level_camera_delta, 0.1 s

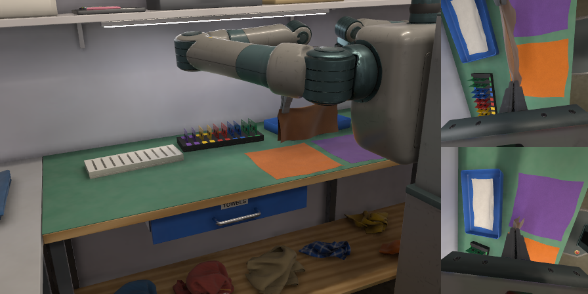R 389 367 1454, -10 97 22, 39 24 -89, 2. L 206 368 1372, -10 97 22, 39 24 -89, 2. Base. Camera 534, -1 34 94, 100 4 0

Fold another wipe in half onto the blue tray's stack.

R533499535511498504499 L536499532511498504500 B500500500
